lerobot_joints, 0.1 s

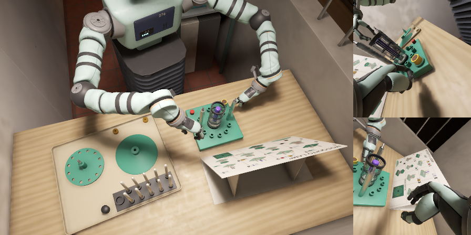R joints 87 51 -51 84 104 -82 33, 622 -113 206, -1 1 -100, 76 65 0, 27, tips 13 18 104, 20 59 105, 5 57 105. L joints 60 59 -47 85 126 -76 -34, 547 201 37, 0 -4 -100, -14 99 -4, 0, tips 28 -65 80, 24 -89 103, 5 -34 54. Torso joints 189. Base. Camera 905 -325 1000, -41 22 -89, 49 87 -1
{"right_j1.pos": 86.5, "right_j2.pos": 51.5, "right_j3.pos": -51.3, "right_j4.pos": 84.4, "right_j5.pos": 104.1, "right_j6.pos": -82.1, "right_j7.pos": 32.9, "right_grip.pos": 34, "right_thumb_x.pos": 12.7, "right_thumb_y.pos": 18.4, "right_thumb_z.pos": 104.0, "right_index_x.pos": 20.1, "right_index_y.pos": 58.7, "right_index_z.pos": 104.8, "right_middle_x.pos": 5.5, "right_middle_y.pos": 57.5, "right_middle_z.pos": 104.8, "left_j1.pos": 60.2, "left_j2.pos": 59.0, "left_j3.pos": -47.3, "left_j4.pos": 85.4, "left_j5.pos": 126.4, "left_j6.pos": -75.9, "left_j7.pos": -33.6, "left_grip.pos": 0, "left_thumb_x.pos": 27.7, "left_thumb_y.pos": -65.5, "left_thumb_z.pos": 79.5, "left_index_x.pos": 23.7, "left_index_y.pos": -89.0, "left_index_z.pos": 102.8, "left_middle_x.pos": 4.5, "left_middle_y.pos": -33.7, "left_middle_z.pos": 53.5, "t1.pos": 188.7, "forward.pos": 0.0, "left.pos": 0.0, "turn_left.pos": 0.0}

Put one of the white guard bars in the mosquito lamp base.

{"right_j1.pos": 84.3, "right_j2.pos": 53.9, "right_j3.pos": -49.0, "right_j4.pos": 79.5, "right_j5.pos": 107.0, "right_j6.pos": -82.1, "right_j7.pos": 24.5, "right_grip.pos": 29, "right_thumb_x.pos": 12.7, "right_thumb_y.pos": 20.9, "right_thumb_z.pos": 103.8, "right_index_x.pos": 20.1, "right_index_y.pos": 57.5, "right_index_z.pos": 105.3, "right_middle_x.pos": 5.6, "right_middle_y.pos": 57.1, "right_middle_z.pos": 105.0, "left_j1.pos": 60.5, "left_j2.pos": 58.7, "left_j3.pos": -48.4, "left_j4.pos": 85.1, "left_j5.pos": 124.6, "left_j6.pos": -76.2, "left_j7.pos": -33.0, "left_grip.pos": 0, "left_thumb_x.pos": 27.7, "left_thumb_y.pos": -65.4, "left_thumb_z.pos": 79.5, "left_index_x.pos": 21.7, "left_index_y.pos": -71.0, "left_index_z.pos": 105.8, "left_middle_x.pos": 4.4, "left_middle_y.pos": -34.2, "left_middle_z.pos": 53.9, "t1.pos": 188.1, "forward.pos": -0.1, "left.pos": -0.1, "turn_left.pos": 0.0}
